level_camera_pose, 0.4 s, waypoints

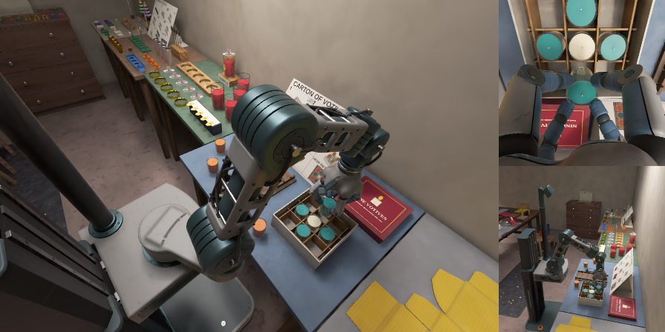R 274 573 390, 1 100 1, 12 -1 99, 40, tips 0 -29 156, 30 0 156, 0 30 157, -29 0 156. Base. Camera 694, 3 73 68, 100 -4 0
R568643347501600501512499599040t500500500i500500500m500500500r500500500 B500500500

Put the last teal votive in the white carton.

R568652347501600501512499599025t500508497i485498493m500484493r515498494
